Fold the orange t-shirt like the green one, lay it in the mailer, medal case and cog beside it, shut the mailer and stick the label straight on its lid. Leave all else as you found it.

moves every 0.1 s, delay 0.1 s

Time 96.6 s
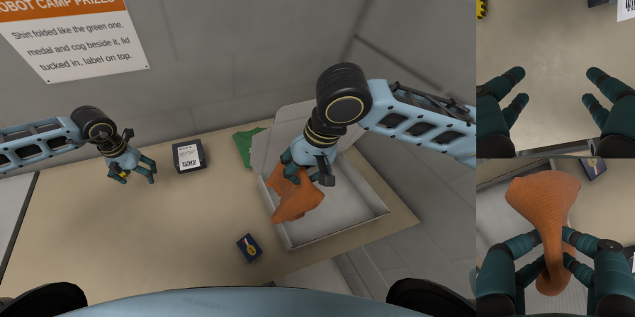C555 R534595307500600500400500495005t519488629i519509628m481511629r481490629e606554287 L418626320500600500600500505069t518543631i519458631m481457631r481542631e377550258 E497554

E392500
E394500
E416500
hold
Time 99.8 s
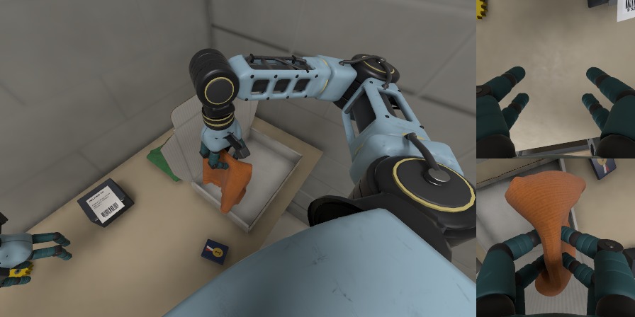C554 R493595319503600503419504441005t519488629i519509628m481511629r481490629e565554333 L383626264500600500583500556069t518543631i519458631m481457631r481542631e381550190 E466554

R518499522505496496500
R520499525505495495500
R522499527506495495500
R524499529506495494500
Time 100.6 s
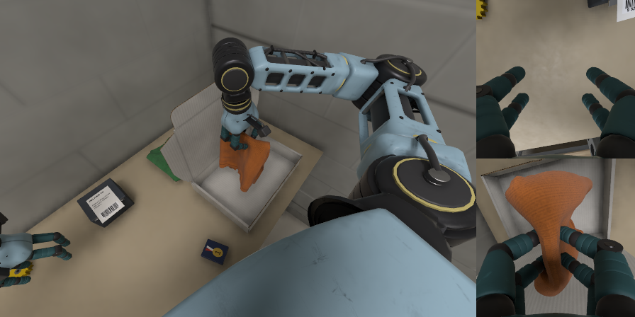C554 R506595336512598514427518434004t519488629i519509628m481511628r481490629e575552330 L383626264500600500583500556069t518543631i519458631m481457631r481542631e381550190 E466554

R528501534509494492500
R527503534510495491500
R526505533510495490500m500471482
R525507531510496489500
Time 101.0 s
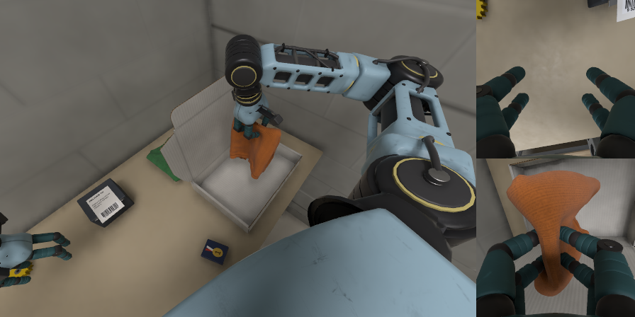C554 R514595347519595523433530432004t519488629i519508628m481510628r481489629e580552327 L383626264500600500583500556069t518543631i519458631m481457631r481542631e381550190 E466554

R523509529510496490500
R522510526510497490500
R520511524509497491500
R518511521508497492500r500531480
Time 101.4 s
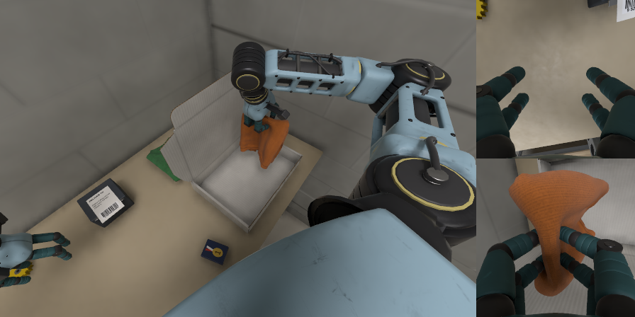C554 R521598356528590533439543433004t519488629i519508628m481510628r481489630e582553326 L383626264500600500583500556069t518543631i519458631m481457631r481542631e381550190 E466554

R515510519507497493500
R514509516507497494500
R512508515506498495500
R511508513505498495500
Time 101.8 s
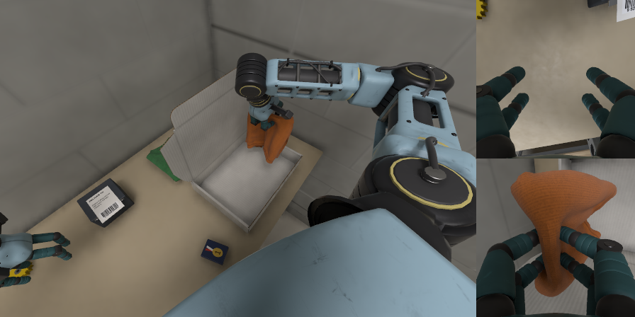C555 R526601362533585540445552435004t519488629i519508628m481510628r481489630e583554325 L383626264500600500583500556069t518543631i519458631m481457631r481542631e381550190 E466554

R510507511505498496500
R507505507
hold
R502500501501500499500
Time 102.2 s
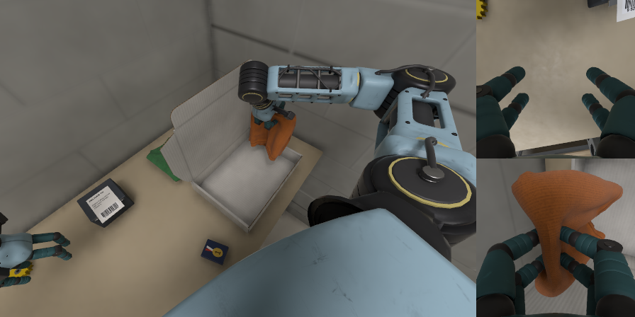C555 R529603366536582544448557436004t519488629i519508628m481509628r481489630e584554325 L383626264500600500583500556069t518543631i519458631m481457631r481542631e381550190 E466554

hold
hold
hold
hold
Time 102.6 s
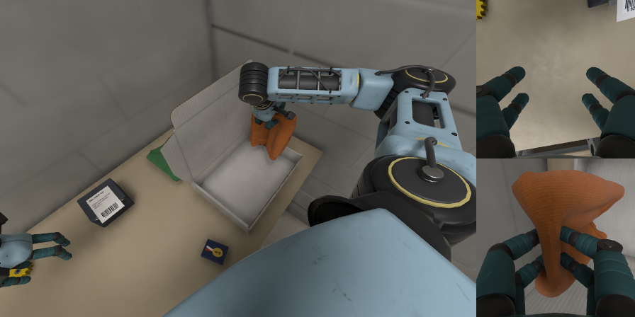C554 R529603366536582544448557436004t519488629i519508628m481509628r481489630e584554325 L383626264500600500583500556069t518543631i519458631m481457631r481542631e381550190 E466554

hold
hold
hold
hold
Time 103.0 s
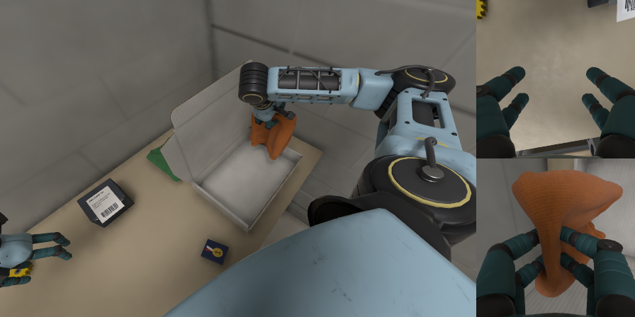C554 R529603366536582544448557436004t519488629i519508628m481509628r481489630e584554325 L383626264500600500583500556069t518543631i519458631m481457631r481542631e381550190 E466554

hold
hold
hold
hold
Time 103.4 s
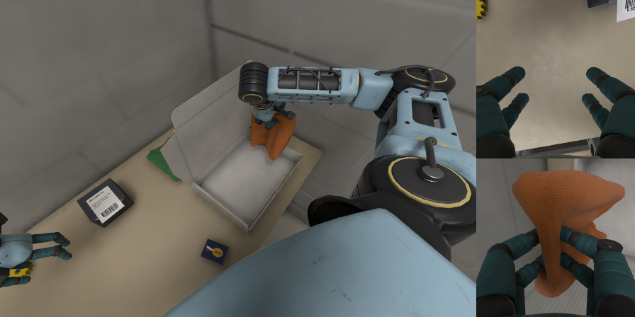C554 R529603366536582544448557436004t519488629i519508628m481509628r481489630e584554325 L383626264500600500583500556069t518543631i519458631m481457631r481542631e381550190 E466554

hold
hold
hold
hold
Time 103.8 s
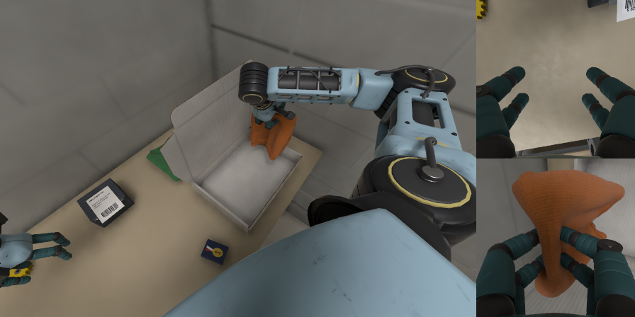C554 R529603366536582544448557436004t519488629i519508628m481509628r481489630e584554325 L383626264500600500583500556069t518543631i519458631m481457631r481542631e381550190 E466554

R504499503
R507499506
R509499510
R510500511
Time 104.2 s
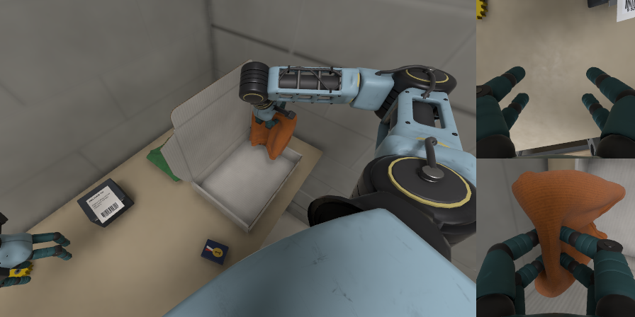C554 R530603368536582544448557436004t519488629i519508628m481509628r481489630e585554324 L383626264500600500583500556069t518543631i519458631m481457631r481542631e381550190 E466554

R510500512
R511500512
R512499513
R512499513
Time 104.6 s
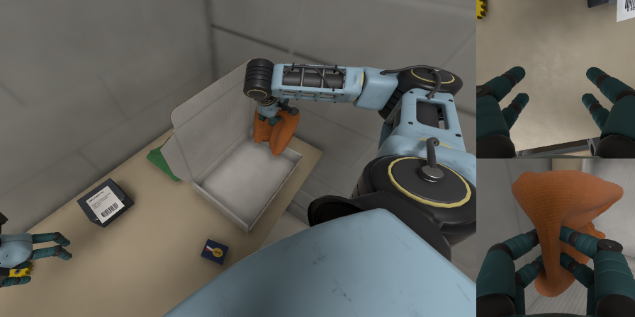C555 R533604371536582544448557436004t519488629i519508628m481509628r481489630e586554323 L383626264500600500583500556069t518543631i519458631m481457631r481542631e381550190 E466554

R513499514
R513499515
R514499516
R515499517
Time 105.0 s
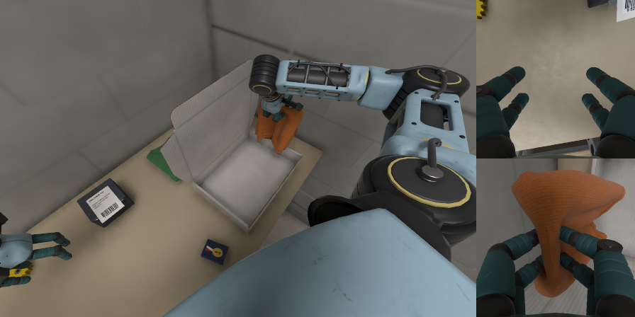C554 R537604376536582544448557436004t519488629i519508628m481509628r481489630e588553322 L383626264500600500583500556069t518543631i519458631m481457631r481542631e381550190 E466554

R516500518
R516500518
R517501519
R518501520
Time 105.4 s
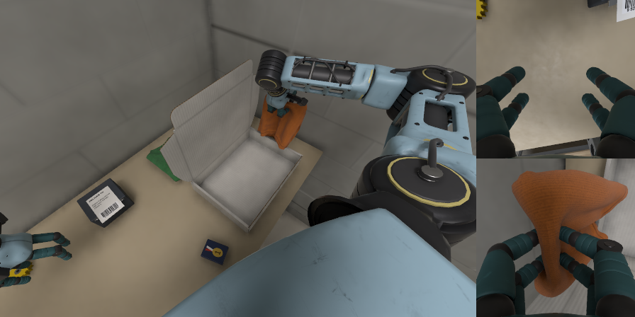C555 R541604382536582544448557436004t519488629i519508628m481509628r481489630e589553321 L383626264500600500583500556069t518543631i519458631m481457631r481542631e381550190 E466554

R520506522
R520511523
R517518520501499500500
R513523514e499502501
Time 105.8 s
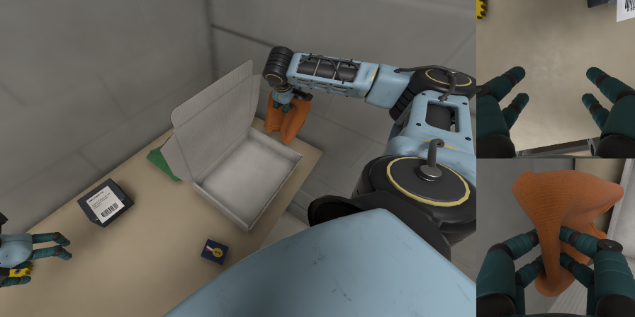C554 R547606389536582544448557436004t519488629i519508628m481509628r481489630e590553321 L383626264500600500583500556069t518543631i519458631m481457631r481542631e381550190 E466554

R506530506e496503503
R500534499
R494531491
R489525484
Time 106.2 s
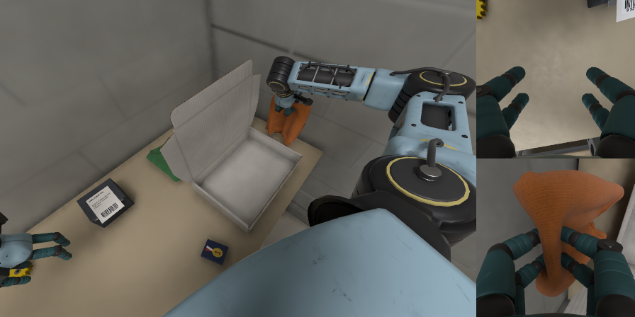C555 R549615391536582545449557436004t519488629i519508628m481509628r481489630e589555321 L383626264500600500583500556069t518543631i519458631m481457631r481542631e381550190 E466554

R482517476
R477512469
R474510466
R474510466
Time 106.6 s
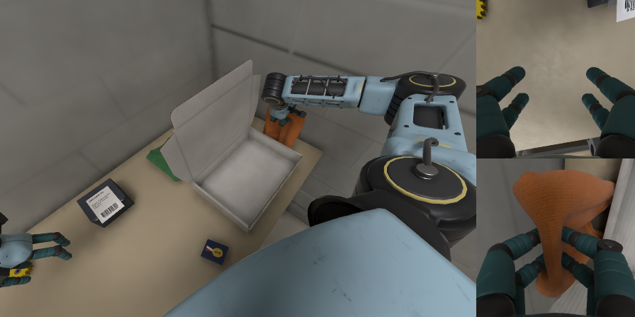C555 R544621385536582545449558436004t519488629i519508628m481509628r481489630e587556322 L383626264500600500583500556069t518543631i519458631m481457631r481542631e381550190 E466554

R475511467
R475512468
R476512469
R477513469
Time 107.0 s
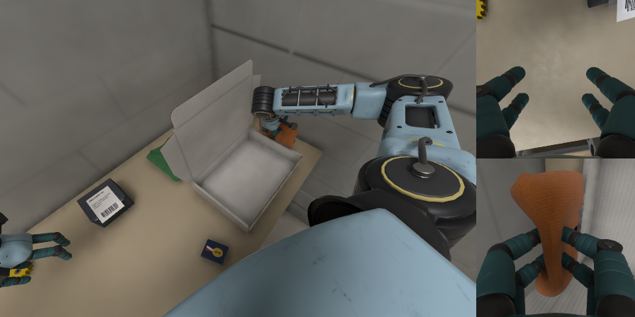C554 R536625375536582545449558436004t519488629i519508628m481509628r481489630e584559324 L383626264500600500583500556069t518543631i519458631m481457631r481542631e381550190 E466554

R478514471
R479516472
R481517474e483508508
R482518476
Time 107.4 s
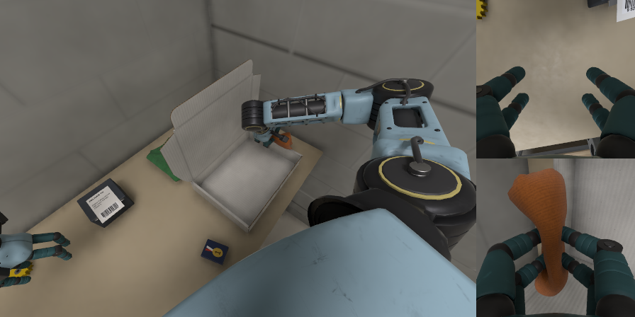C554 R529629366536582545449558436004t519488629i519508628m481509628r481489630e580562326 L383626264500600500583500556069t518543631i519458631m481457631r481542631e381550190 E466554

R483519478
R485519479
R486519480
R487518481
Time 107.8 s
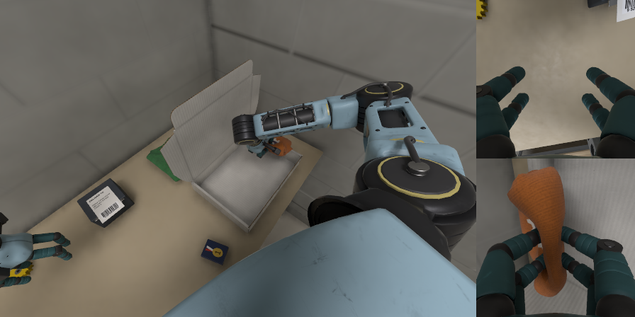C554 R524636360536582545449558436004t519488629i519508628m481509628r481489630e575565328 L383626264500600500583500556069t518543631i519458631m481457631r481542631e381550190 E466554

R487517482
R488516483
R489515484
R490514486
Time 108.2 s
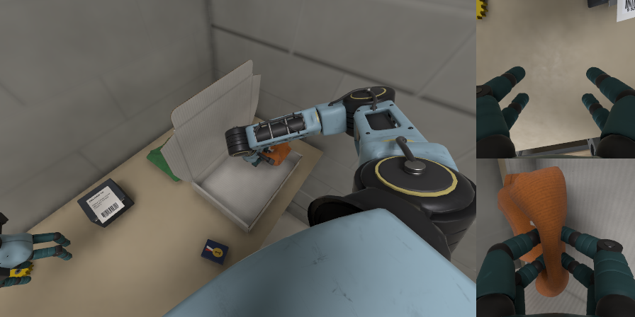C554 R520641355536582545449558436004t519488629i519508628m481509628r481489630e571568329 L383626264500600500583500556069t518543631i519458631m481457631r481542631e381550190 E466554

R491513487
R491513487
R492511488
R492511489
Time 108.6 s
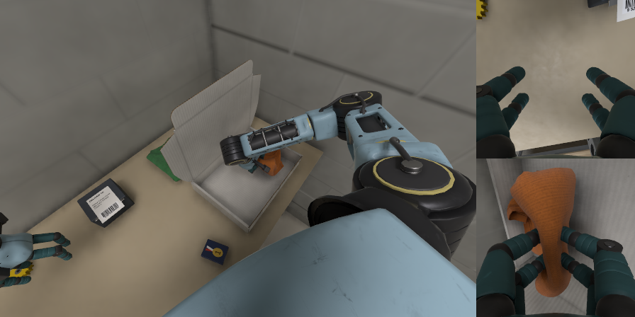C554 R516645351536582545449557436004t519488629i519508628m481509628r481489630e567571329 L383626264500600500583500556069t518543631i519458631m481457631r481542631e381550190 E466554

R493510490
R493510490
R494509490
R494508491
